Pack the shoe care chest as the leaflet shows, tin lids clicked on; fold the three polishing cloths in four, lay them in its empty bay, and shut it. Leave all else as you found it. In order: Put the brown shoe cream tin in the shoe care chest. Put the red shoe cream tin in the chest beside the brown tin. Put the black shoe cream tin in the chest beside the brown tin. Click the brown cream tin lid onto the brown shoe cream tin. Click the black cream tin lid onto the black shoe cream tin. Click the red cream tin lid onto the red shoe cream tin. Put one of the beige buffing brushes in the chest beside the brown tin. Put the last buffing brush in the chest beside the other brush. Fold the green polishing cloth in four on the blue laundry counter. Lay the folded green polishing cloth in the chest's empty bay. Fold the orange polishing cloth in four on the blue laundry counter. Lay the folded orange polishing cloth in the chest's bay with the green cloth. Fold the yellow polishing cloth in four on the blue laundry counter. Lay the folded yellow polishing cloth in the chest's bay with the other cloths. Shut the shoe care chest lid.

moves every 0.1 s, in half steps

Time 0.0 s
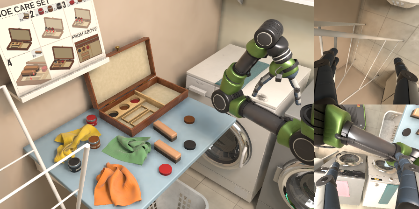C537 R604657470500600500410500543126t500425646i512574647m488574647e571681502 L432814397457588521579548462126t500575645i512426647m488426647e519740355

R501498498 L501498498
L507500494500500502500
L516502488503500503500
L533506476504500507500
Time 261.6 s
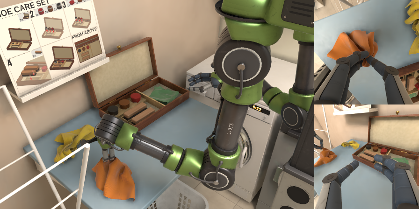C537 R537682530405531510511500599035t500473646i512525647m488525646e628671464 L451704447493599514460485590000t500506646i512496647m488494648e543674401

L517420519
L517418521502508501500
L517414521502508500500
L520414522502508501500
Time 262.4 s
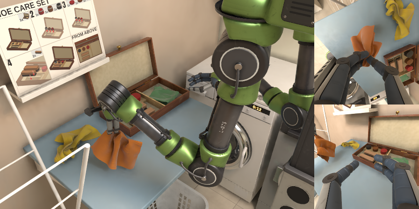C537 R537682530405531511511500599035t500473646i512525647m488525646e628671464 L457678455493598516468482593000t500506646i512496647m488494648e535673404

L542442556502508501500
L545448561502508501500
L549452567502508501500
L552452570504508501500
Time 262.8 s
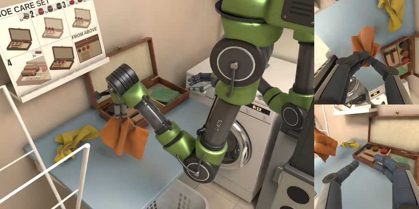C537 R537682530405531511511500599035t500473646i512525647m488525646e628671464 L464670465492598518473481594000t500506646i512496647m488494648e533672407

L554452571504508501500
L554452571504508501500
L552452572505508503500
L551454568505508503500
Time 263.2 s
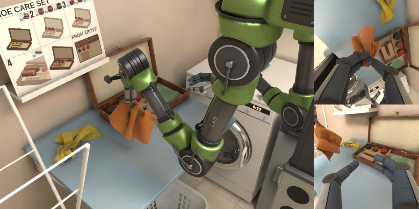C537 R537682530405531511511500599035t500473646i512525647m488525646e628671464 L473662478492598520477479595000t500506646i512496647m488494648e530672413

L552454570504508501500
L552454570504508501500
L551454568504508501500
L548458563504508501500
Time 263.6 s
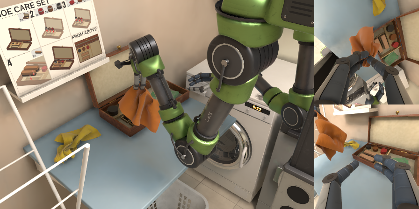C537 R537682530405531511511500599035t500473646i512525647m488525646e628671464 L481654490492597522482476595000t500506646i512496647m488494648e527670420

L539464552502506501500
L532470540502504501500
L523480527502504501500
L517486519
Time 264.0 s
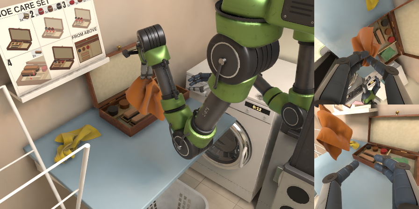C537 R537682530405531510511500599035t500473646i512525647m488525646e628671464 L487649498492597524485475596000t500506646i512497647m488494648e526668426

L508492508
hold
hold
hold
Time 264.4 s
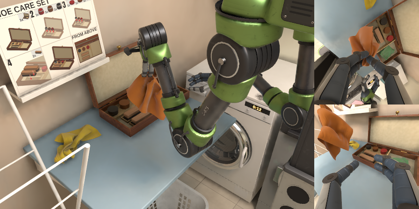C537 R537682530405531510511500599035t500473646i512525647m488525646e628671464 L488648499492597524486475596000t500506646i512497647m488494648e526668427

hold
hold
hold
hold
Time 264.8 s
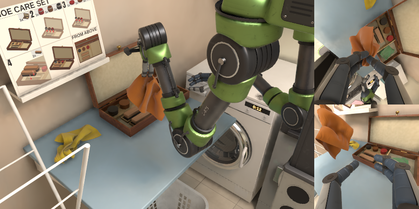C537 R537682530405531510511500599035t500473646i512525647m488525646e628671464 L488648499492597524486475596000t500506646i512497647m488494648e526668427

hold
hold
hold
hold
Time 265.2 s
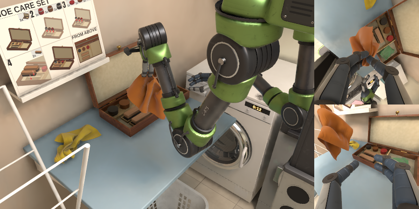C537 R537682530405531510511500599035t500473646i512525647m488525646e628671464 L488648499492597524486475596000t500506646i512497647m488494648e526668427

hold
hold
hold
hold
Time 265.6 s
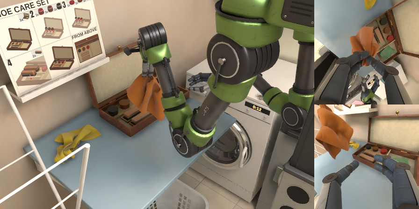C537 R537682530405531510511500599035t500473646i512525647m488525646e628671464 L488648499492597524486475596000t500506646i512497647m488494648e526668427

hold
hold
hold
hold
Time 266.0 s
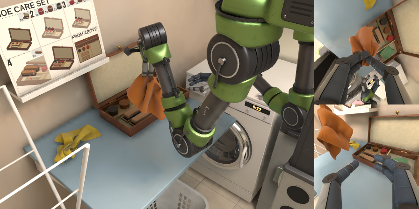C537 R537682530405531510511500599035t500473646i512525647m488525646e628671464 L488648499492597524486475596000t500506646i512497647m488494648e526668427

hold
hold
L501500498500502502500
L503502495501506504500
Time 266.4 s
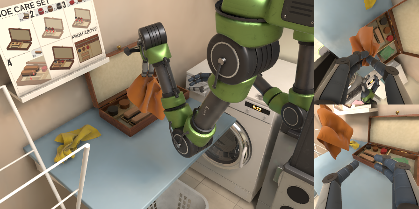C537 R537682530405531510511500599035t500473646i512525647m488525646e628671464 L488648499492597524486475596000t500506646i512497647m488494648e526668427

L502506491500512510500
L503510487501518514500
L502516483501526520500
L503518479501530522500
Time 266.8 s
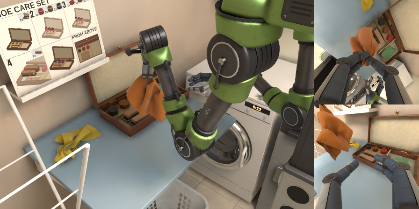C537 R537682530405531510511500599035t500473646i512525647m488525646e628671464 L488650498487596526496474596000t500506646i512497647m488494648e528669424

L503522477500534527500
L500522475500536527500
L502524475501536529500
L502524475501536529500
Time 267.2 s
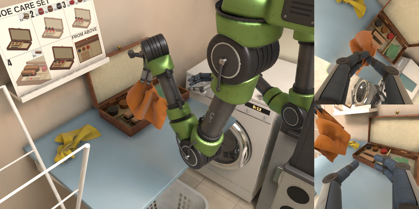C537 R537682530405531510511500599035t500473646i512525647m488525646e628671464 L488654494478593529520475595000t500506646i512497647m488494648e532671417

L503524477503536528500
L501524477503538528500
L503522477500538527500
L502524475500536527500
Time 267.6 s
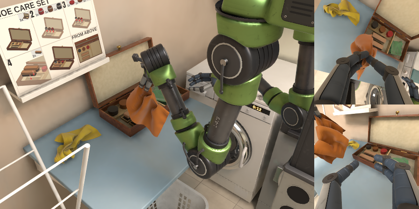C537 R537682530405531510511500599035t500473646i512525647m488525646e628671464 L487658491470588536543479588000t500506646i512497646m488494648e537673410

L502522475500536527500
L501522477500534527500
L501522477500534527500
L501524477500536527500
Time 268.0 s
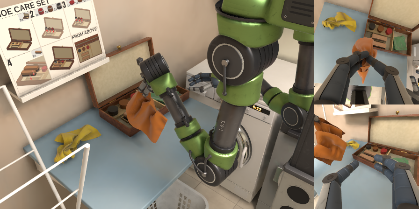C537 R537682530405531510511500599035t500473646i512525647m488525646e628671464 L487661487464583542563488577000t500506646i512497646m488494648e542674404

L500524475501536529500
L502524475501536529500
L502524475501536529500
L502524475501538529500
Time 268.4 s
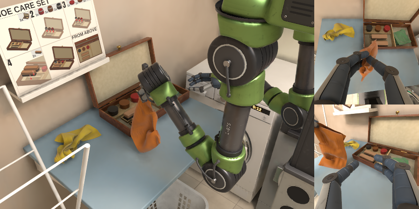C537 R537682530405531510511500599035t500473646i512525647m488525646e628671464 L487666484461577550578499562000t500506646i512497646m488494648e548674399

L500524475501538529500
L500524475501536529500i500520489
L501524477500536527500
L501522477500534527500
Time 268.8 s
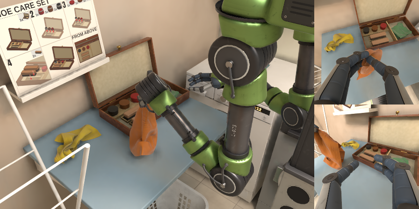C537 R537682530405531510511500599035t500473646i512525647m488525646e628671464 L487670480461570559589513544000t500506646i512497646m488494648e552673395

L501520479500532525500
L500516482501526520500
L499512486499520515500
L500508490500514510500
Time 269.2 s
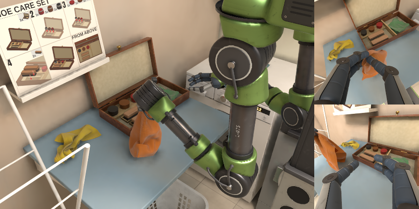C537 R537682530405531510511500599035t500473646i512525647m488525646e628671464 L487673477463565566593524529000t500506646i512497646m488494648e555673394

hold
hold
hold
hold
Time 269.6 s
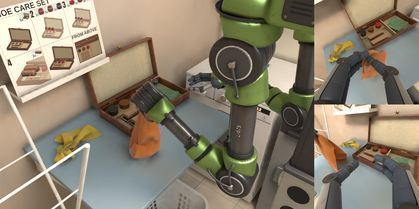C537 R537682530405531510511500599035t500473646i512525647m488525646e628671464 L487673477463564567593526526000t500506646i512497646m488494648e556673394

hold
hold
hold
hold
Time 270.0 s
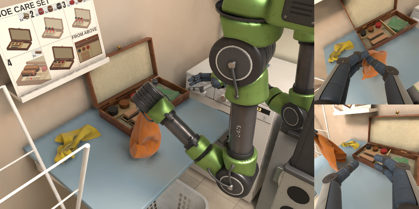C537 R537682530405531510511500599035t500473646i512525647m488525646e628671464 L487673477463564567593526526000t500506646i512497646m488494648e556673394

hold
hold
hold
hold
R498504492500498500500 L502494500
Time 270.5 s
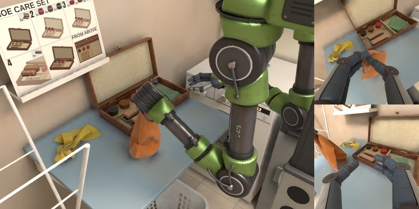C537 R537682530405531510511500599035t500473646i512525647m488525646e628671464 L487673477463564567593526526000t500506646i512497646m488494648e556673394

R494512485500494500500 L500486500502500501500
R487528470500488500500 L496470501505500503500
R480540458500482500500 L494456501507500504500
R472552445500476500500 L490442502507500504500
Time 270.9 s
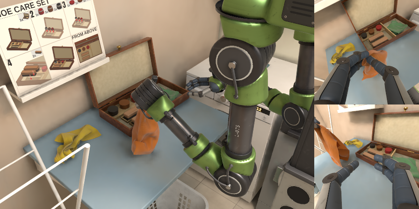C537 R534687525405531504504500600035t500473646i512525647m488525646e628671464 L486668477462562569593527527000t500506646i512497646m488494648e554673395

R469558438500474500500 L489434505510500506500
R469560438500472500500 L488432503510500506500
R472554443500476500500 L490440502510500506500
R479542456500480498500 L492454502
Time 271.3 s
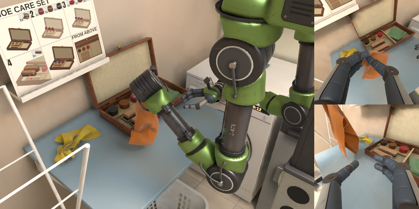C537 R529697515405531490489500599035t500473646i512525647m488525646e629672468 L484658478460557572592528528000t500506646i512497646m488494648e549674398

R486528468500486498500 L496468501505500503500
R493514481 L500482500
R498506490
hold
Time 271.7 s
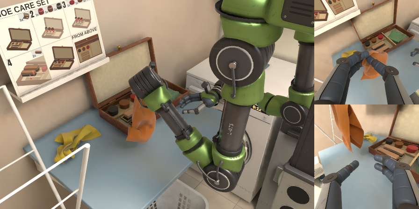C537 R527700512406531485484500599035t500473646i512525647m488525646e629672470 L483655478460556572591529529000t500506646i512497646m488494648e547674400

hold
hold
hold
hold
